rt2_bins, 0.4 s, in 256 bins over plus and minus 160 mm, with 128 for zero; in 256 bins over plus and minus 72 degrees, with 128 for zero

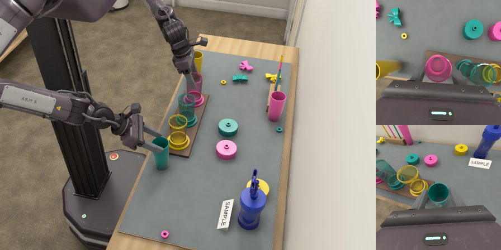R 330 -226 928, 72 27 -64, 35 -94 0, 55. L 368 112 928, 35 3 -94, 7 -100 -1, 60. Base. Camera 614 -995 1823, -17 69 -71, 97 24 1

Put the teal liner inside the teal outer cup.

0 128 128 128 128 128 128 151 127 128 121 128 128 128 137 128 128 128
